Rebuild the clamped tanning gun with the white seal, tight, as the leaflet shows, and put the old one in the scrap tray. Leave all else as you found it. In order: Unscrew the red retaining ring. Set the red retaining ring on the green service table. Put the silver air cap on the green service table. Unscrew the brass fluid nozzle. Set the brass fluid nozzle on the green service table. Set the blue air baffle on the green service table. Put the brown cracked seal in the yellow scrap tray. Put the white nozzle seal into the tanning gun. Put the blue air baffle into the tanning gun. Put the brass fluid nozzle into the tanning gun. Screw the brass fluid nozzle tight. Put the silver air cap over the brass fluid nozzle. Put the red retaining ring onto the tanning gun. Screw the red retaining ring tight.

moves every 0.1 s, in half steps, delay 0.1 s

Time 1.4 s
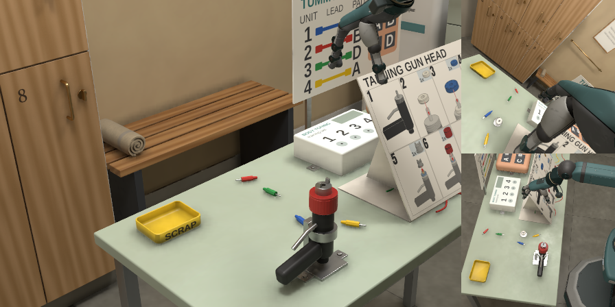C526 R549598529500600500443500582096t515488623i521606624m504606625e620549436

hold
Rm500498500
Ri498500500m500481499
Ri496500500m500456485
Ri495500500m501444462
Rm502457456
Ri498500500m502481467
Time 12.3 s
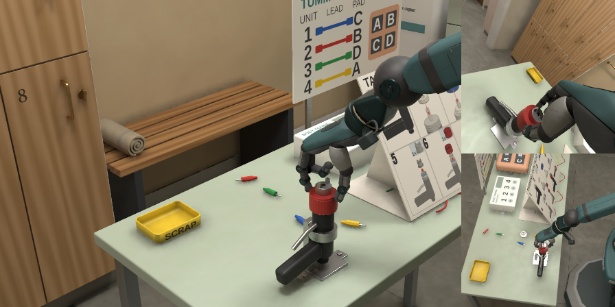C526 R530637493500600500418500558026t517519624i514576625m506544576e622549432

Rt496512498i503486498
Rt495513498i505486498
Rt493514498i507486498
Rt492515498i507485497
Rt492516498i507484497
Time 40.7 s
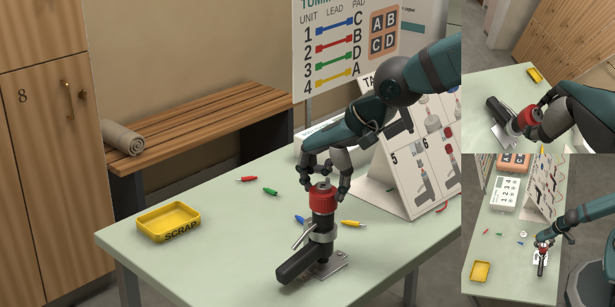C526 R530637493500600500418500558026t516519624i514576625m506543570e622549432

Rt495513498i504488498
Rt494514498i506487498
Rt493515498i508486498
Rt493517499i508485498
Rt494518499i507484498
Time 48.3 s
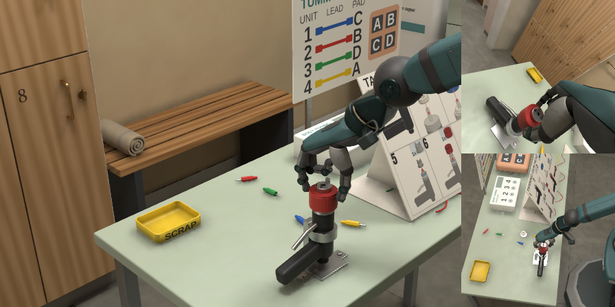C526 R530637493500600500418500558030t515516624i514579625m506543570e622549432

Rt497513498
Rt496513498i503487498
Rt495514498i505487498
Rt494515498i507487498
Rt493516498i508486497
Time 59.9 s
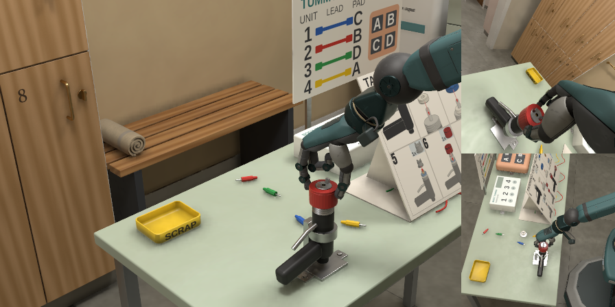C526 R530635493500600500418500558026t515519624i515576625m506543565e623549432

R500428500
R497412504
R493406509
R476420529500502500500
R452452558500506500500
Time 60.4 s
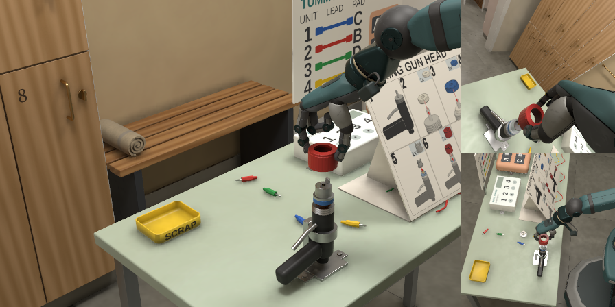C526 R530619493500600500419500558026t515519624i515576625m506544563e626549429

R433484580500506500500
R428502587500506500500
R435522582500506500500
R442548573
R454576558502502502500
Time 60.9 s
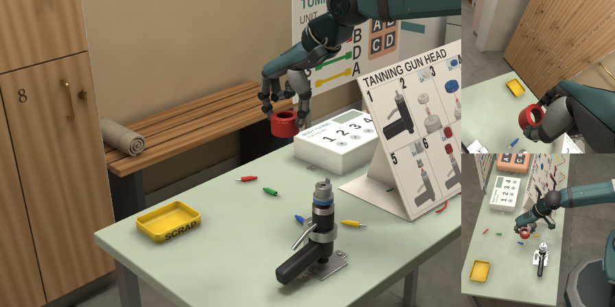C526 R514611512501600499422501562026t515519624i515576625m506544563e608551443

R468594542502502502500
R480604528
R487610519
R493612509
R497612504
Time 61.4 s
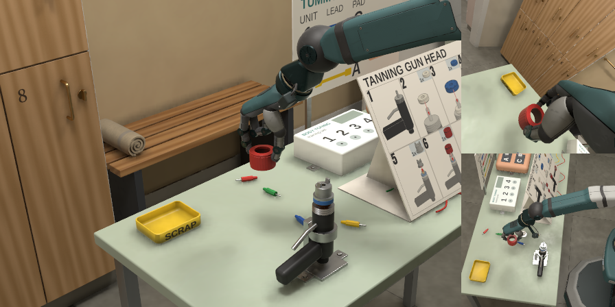C526 R506635522501600500423501563026t515519624i515576625m506544563e596556454

R500608500
R502602500
R502584500
R502566500
R500544500
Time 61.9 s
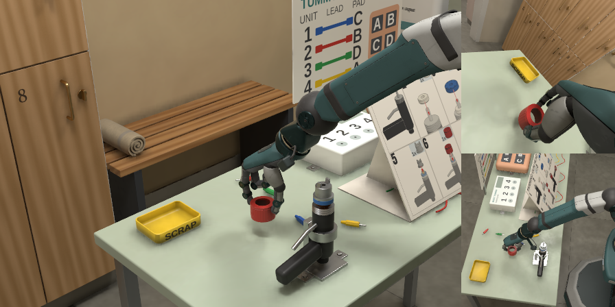C526 R505660523500600500423500563026t515519624i515576625m506544563e588562461

R500526500
R500512500
hold
R500500500
hold
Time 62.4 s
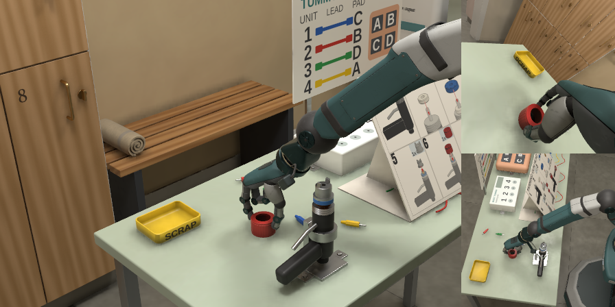C526 R505669523500600500423500563026t515519624i515576625m506544563e585564463

hold
Rt500505499i500494499
Rt501500500i500499500
Rt500498500i500502500
Rt500496500i500505500
Rt500491500i500509500m500499503
Rt500491500i500508500m500499506
Rt500494500i500504500m500498507
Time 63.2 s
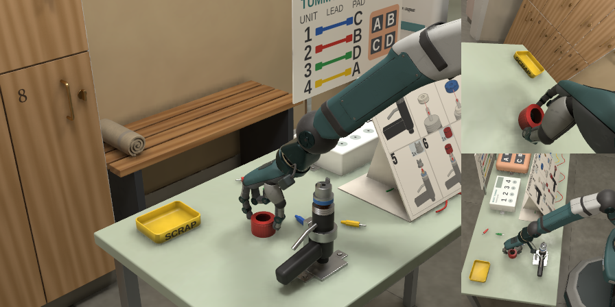C526 R505669523500600500423500563033t515514624i515581625m506544563e585564463

Rm500500506
Rm500501506
hold
hold
hold
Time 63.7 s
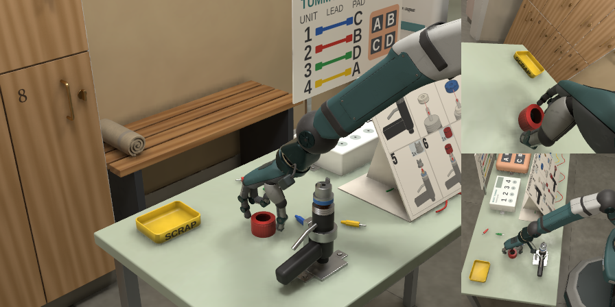C526 R505669523500600500423500563041t515508624i515586625m506543572e585564463

R502478500
R502454500
R500428500
R500412500
R503398496
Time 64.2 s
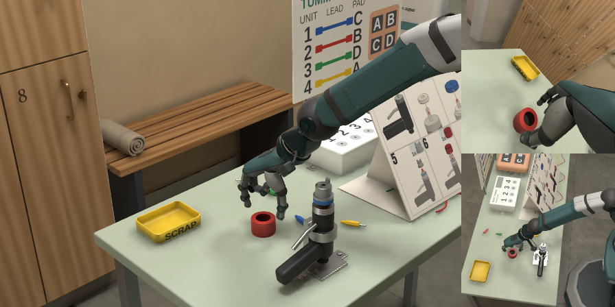C526 R506663523500600500423500563041t515508624i515585625m506544574e588561460

R507390493
R512392485
R519396476
R531404464
R543416449500498500500
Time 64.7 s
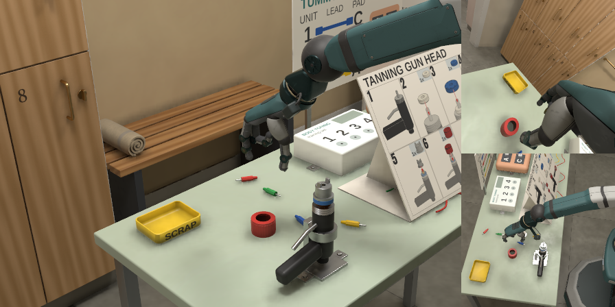C526 R508633520500600500422500563041t515508624i515585625m506544574e599555451

R555444433500496498500
R565472422500494498500
R570494416498494498500
R567510418498494498500
R551538438
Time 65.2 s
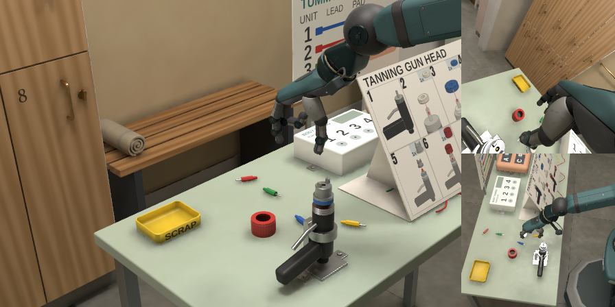C526 R521620505499600501420499560041t515508624i515585625m506544574e617549436

R532560460498498500500
R513564481
R503552492
R500536498
R500522500
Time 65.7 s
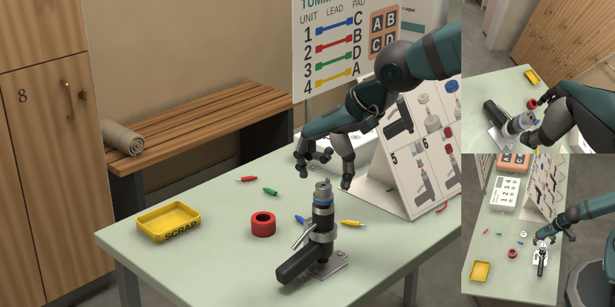C526 R530632493500600500419500559041t515508624i515585625m506544574e624549431

hold
R500504500
hold
hold
Rt500505500i500495500
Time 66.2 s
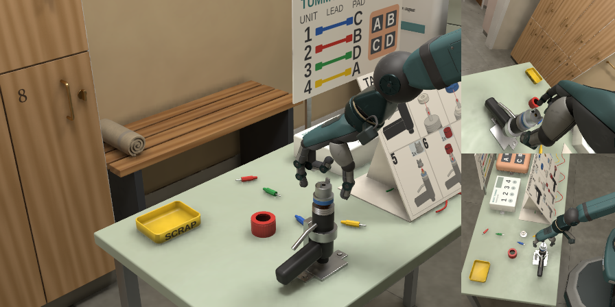C526 R530635493500600500419500558041t515508624i515585625m506544574e623549432

hold
Rt500505500i500495500
Rt500504500i500495500
Rt500504500i500495500
Ri500495500
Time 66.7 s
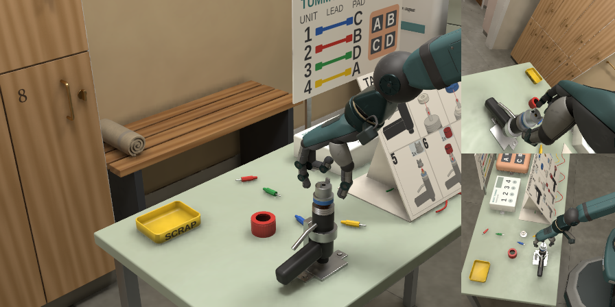C526 R530635493500600500419500558032t515514624i515579625m506544574e623549432

Rt500504500i500495500
Rt500504500i500495500
Rt500504500i500495500
Rt500504500i500495500
Rt500504500i500495500
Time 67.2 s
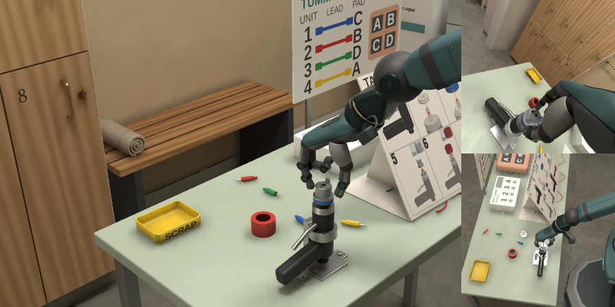C526 R530635493500600500419500558023t515519624i515571625m506544574e623549432

Rt500504500i500495500
Rt500504500i500495500
Rt500504500i500495500
Rt500504500i500495500
Rt500504500i500499500
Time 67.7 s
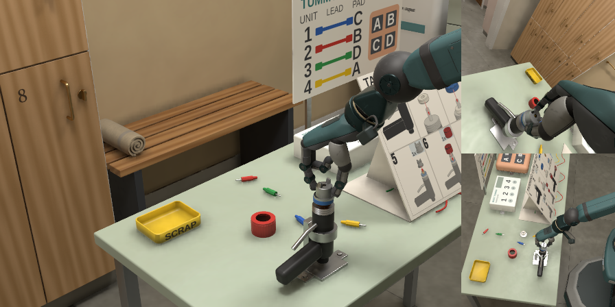C526 R530635493500600500419500558014t515525624i515565626m506544574e623549432

Rt500499500i500498499
Rt500503499i500494498
Rt500507498i501490497m500500497
Rt501511498i502489497
Rm500500497
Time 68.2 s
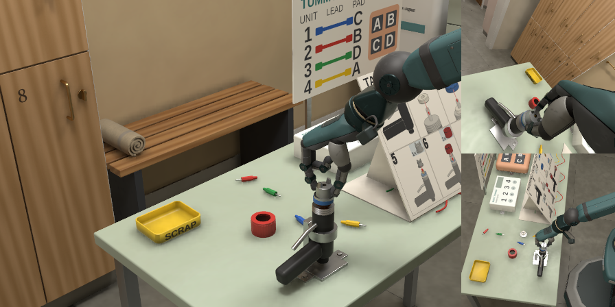C526 R530635493500600500419500558012t515526624i515563625m506544572e622549432

Rm500500497
Rm500500497
Rm500500497
Rm500500497
R500496500
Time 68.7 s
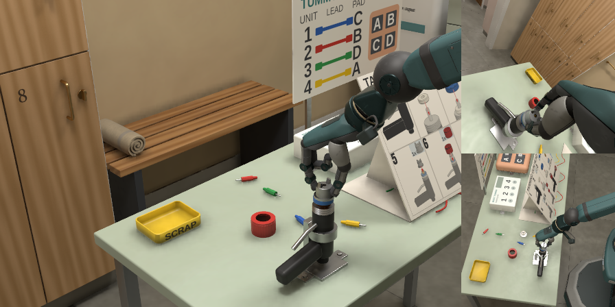C526 R530635493500600500419500558012t515527624i516563625m507544568e623549432

R500482500m500500497
R500464500
R502444500m500500497
R505432505
R529442528498512500500
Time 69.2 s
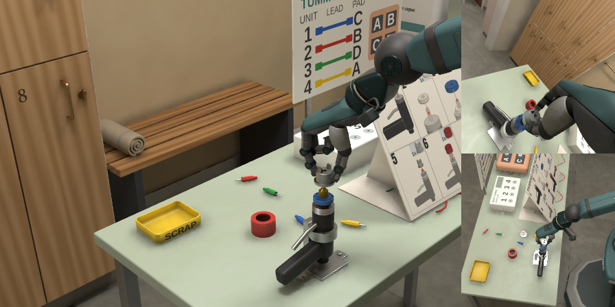C526 R531626493500600500419500559012t515527624i516563625m507544564e625549430

R552464551498524502500
R564500563497530504500
R565536561498528502500
R550568549498522502500
R536590535498516500500
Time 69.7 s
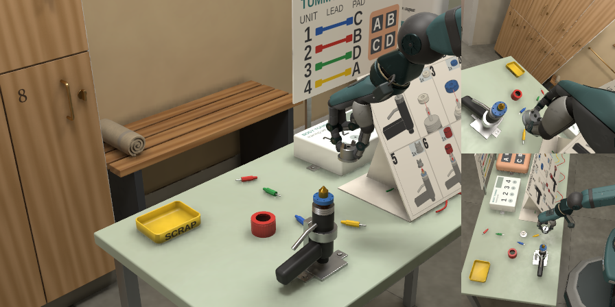C526 R543625505497600498433500574012t515527624i516563625m507544563e627549427

R523602523500510500500
R516606514
R511606510500502500500
R505604505500502500500
R504596503
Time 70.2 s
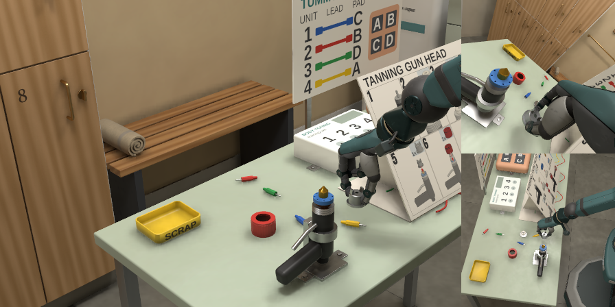C526 R547652509497600497438501578012t515527624i516563625m507544563e619549435

R502582500
R502564500
R500548500
R500532500
R500518500
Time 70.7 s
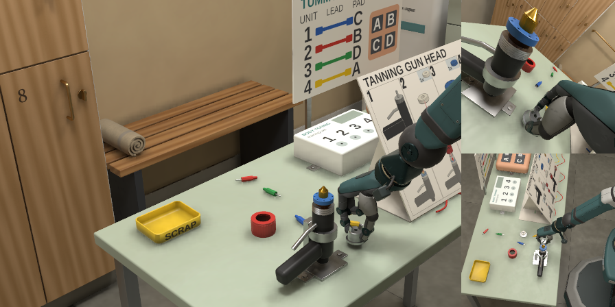C526 R548669509497600497438500578012t515527624i516563625m507544563e609551447

hold
hold
hold
R500500500t500505499i500495499
Rt501500500i500499500
Rt500498500i500502500
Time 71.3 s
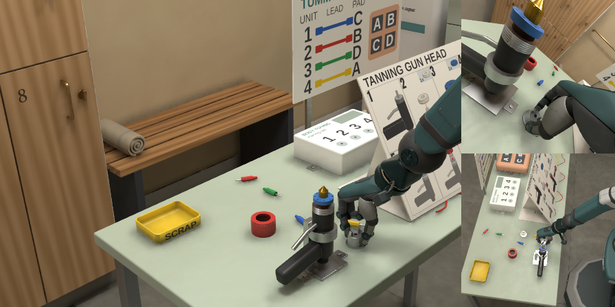C526 R548671509497600497438500578012t515527624i516563625m507544563e608552448

Rt500496500i501504500
Rt499491500i500511500m500500502
Rt500491500i500511500m500500506
Rt500495500i499508500m500500507
Rt500499500i499503500m500500506
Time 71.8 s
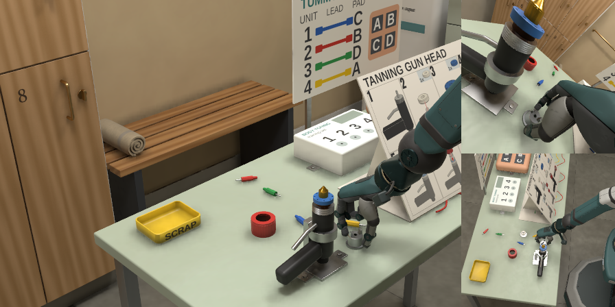C526 R548672509497600497438500578025t515519624i516573626m507544565e608552448

Rm500500505
Rm500500504
hold
hold
R500478500
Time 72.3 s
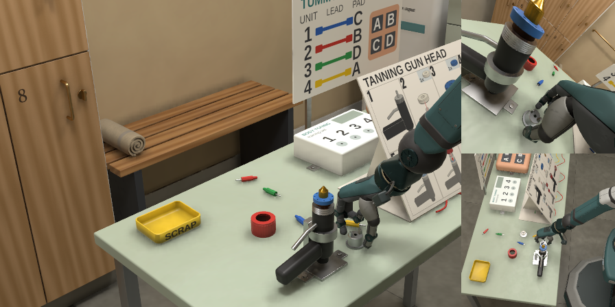C526 R548671509497600497438500578027t515518624i515576626m507544573e608552448

R500452500
R502426498
R500408498
R496396497500498500500
R493390495
